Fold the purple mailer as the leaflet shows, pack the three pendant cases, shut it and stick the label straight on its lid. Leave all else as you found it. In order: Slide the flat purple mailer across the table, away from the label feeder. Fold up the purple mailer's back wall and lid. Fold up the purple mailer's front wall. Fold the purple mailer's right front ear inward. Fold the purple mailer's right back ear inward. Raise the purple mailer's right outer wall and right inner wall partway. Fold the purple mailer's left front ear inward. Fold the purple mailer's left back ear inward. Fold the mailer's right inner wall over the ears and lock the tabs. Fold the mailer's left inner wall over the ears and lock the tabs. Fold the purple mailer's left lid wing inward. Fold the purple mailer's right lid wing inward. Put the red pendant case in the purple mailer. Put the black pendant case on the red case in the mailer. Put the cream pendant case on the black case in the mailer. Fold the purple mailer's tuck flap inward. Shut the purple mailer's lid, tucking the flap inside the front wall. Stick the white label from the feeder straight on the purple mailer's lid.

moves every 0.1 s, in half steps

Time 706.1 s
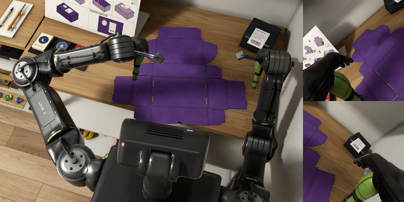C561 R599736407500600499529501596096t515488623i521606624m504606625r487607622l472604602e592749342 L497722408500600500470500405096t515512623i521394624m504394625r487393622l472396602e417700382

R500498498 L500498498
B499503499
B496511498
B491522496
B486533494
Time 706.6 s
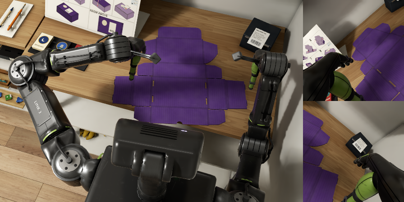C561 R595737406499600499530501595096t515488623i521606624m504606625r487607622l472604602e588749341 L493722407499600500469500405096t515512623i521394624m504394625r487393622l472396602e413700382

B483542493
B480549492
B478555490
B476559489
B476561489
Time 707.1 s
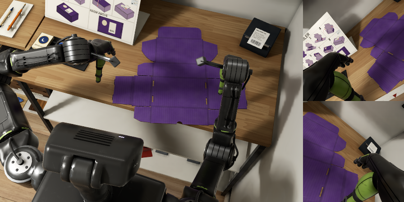C561 R566736400500600499534501594096t515488623i521606624m504606625r487607622l472604602e560749336 L465722405500600500466500406096t515512623i521394624m504394625r487393622l472396602e386700383

B476560490
B477557490
B479553490
B482546491
B485538493
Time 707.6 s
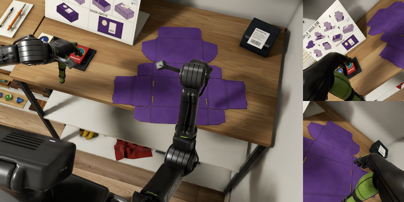C561 R539736396500600499537501593096t515488623i521606624m504606625r487607622l472604602e529749332 L437722405500600500463500407096t515512623i521394624m504394625r487393622l472396602e358700385

B488529495
B492519497
hold
hold
hold
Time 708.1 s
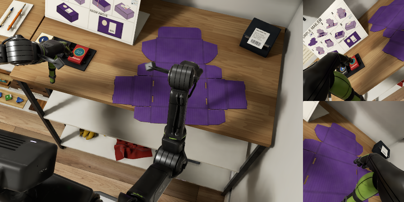C561 R533736395500600499538501593096t515488623i521606624m504606625r487607622l472604602e520749330 L432722404500600500462500407096t515512623i521394624m504394625r487393622l472396602e350700386

hold
hold
hold
hold
hold
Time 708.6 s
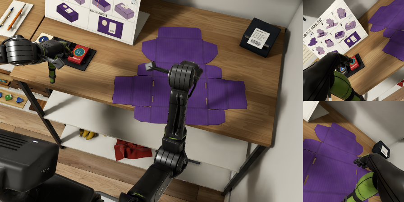C561 R533736395500600499538501593096t515488623i521606624m504606625r487607622l472604602e520749331 L431722404500600500462500407096t515512623i521394624m504394625r487393622l472396602e349700386

hold
R500494498 L500494498
R500482498e500484500 L500482498e500484500
R500466498e500468500 L500466498e500468500
R500452498e500456502 L500452496e502458500
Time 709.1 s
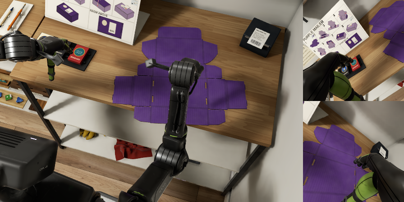C561 R533731395500600499538501593096t515488623i521606624m504606625r487607622l472604602e520745331 L432717405500600500462500407096t515512623i521394624m504394625r487393622l472396602e349697386

R500448496e502452504 L500446496e504456500
R500454496e502456502 L500452498e502458500
R500458498e500460500 L500458498e500462500
R500464498e498464498 L500464498e500464500
R500476498e498474494 L500476498e498470500
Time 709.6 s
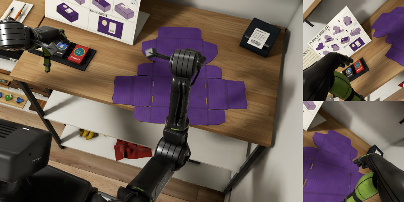C561 R533720395500600499538501593096t515488623i521606624m504606625r487607622l472604602e520733331 L432705405500600500462500408096t515512623i521394624m504394625r487393622l472396602e350685386

hold
hold
hold
hold
hold
R502498498
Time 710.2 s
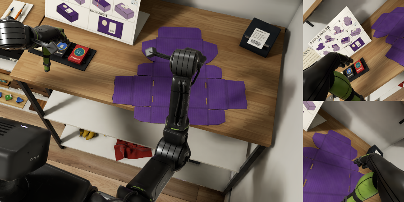C561 R533720395500600499538501593096t515488623i521606624m504606625r487607622l472604602e520732330 L432705405500600500462500407096t515512623i521394624m504394625r487393622l472396602e349684386

R512506497496494500500
R530520494490484497500
R553534490486474497500
R573548483484464499500
R588554476484458501500
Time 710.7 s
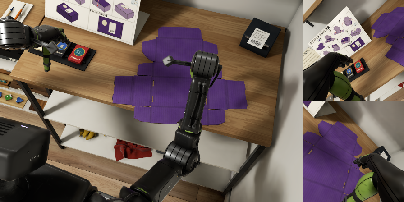C561 R546729392503599488516512598096t515488623i521606624m504606625r487607622l472604602e527731326 L432705405500600500462500407096t515512623i521394624m504394625r487393622l472396602e349684386

R599556467488456503500
R599552461496456504500
R595546457502458506500
R585538456506466506500
R567526463510474505500
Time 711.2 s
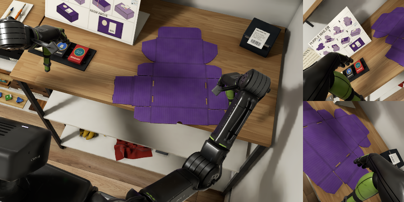C561 R571742382502599488479513597096t515488623i521606624m504606625r487607622l472604602e540728316 L432705404500600500462500408096t515512623i521394624m504394625r487393622l472396602e349684386

R548518471510482503500e526492470 L498498498
R527508482506490500500
hold
hold
hold
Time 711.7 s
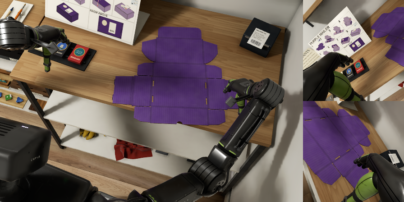C561 R577744380502600492472509596096t515488623i521606624m504606625r487607622l472604602e544727311 L432705404500600500462500407096t515512623i521394624m504394625r487393622l472396602e349684386

R498498498
hold
R498496496
hold
hold
R498496498
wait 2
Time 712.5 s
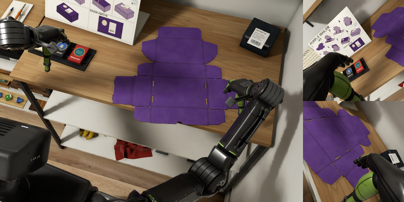C561 R577744379502600491472509596096t515488623i521606624m504606625r487607622l472604602e544728311 L432705404500600500462500407096t515512623i521394624m504394625r487393622l472396602e349684386

L504502498
L516508501
L534518502498500502500
L552530504e557520522
L568542501496500502500e570530525
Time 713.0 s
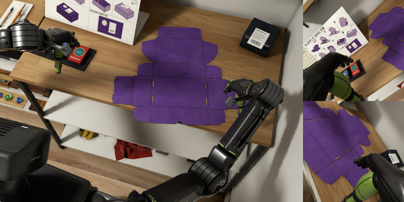C561 R577744379502600491472509596096t515488623i521606624m504606625r487607622l472604602e544728311 L441711405499600498462498408096t515512623i521394624m504394625r487393622l472396602e357686389

L583552494496500502500e586540526
L593560484496502502500e599544519
L600568475496502502500e605550511
L601570465498500502500e604552503
L597568455498500500500e603556493
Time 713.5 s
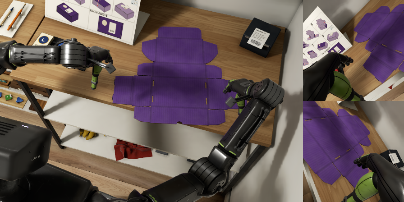C561 R577744379502600491472509596096t515488623i521606624m504606625r487607622l472604602e544728311 L468728399496600494462493408096t515512623i521394624m504394625r487393622l472396602e383698393

L590564448496502500500e595556485
L578556447e586550478
L564544450498500498500e570542477
L549534457e554534478
L532522468e537524483
